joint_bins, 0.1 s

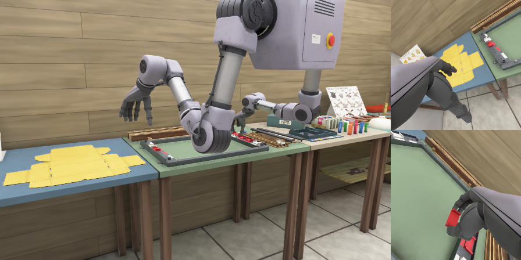R joints 5 16 93 14 -59 3, 519 -370 88, 3 0 -100, 100 -3 3, 40, tips 14 19 124, 23 74 125, 5 74 125, -12 42 56, -28 40 51. L joints 1 11 133 9 -96 8, 430 300 256, 0 0 -100, -100 0 0, 96, tips 15 12 123, 26 -105 124, 5 -106 125, -16 -106 122, -40 -102 103. Torso joints 731. Base. Camera -495 871 462, 72 -66 -22, -67 -74 0

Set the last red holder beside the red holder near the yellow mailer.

130 124 125 115 127 143 66 128 128 128 128 128 128 128 128 128 128 128 128 128 128 128 128 128 128 128 128 128 255 128 128 128 128 128 128 128 128 128 128 128 128 128 128 128 128 128 128 128
